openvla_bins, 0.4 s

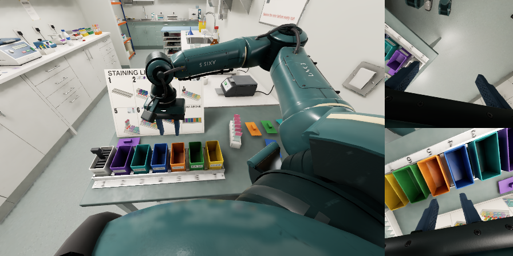R -79 11 444, -1 71 70, -100 -4 2, 42. L -371 99 164, 0 71 70, -82 40 -40, 110. Base. Head -34 45. Camera 468, 0 -71 -70

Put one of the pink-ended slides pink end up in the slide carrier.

199 120 142 128 134 134 97 128 128 128 128 128 128 255 128 128 128 128 128
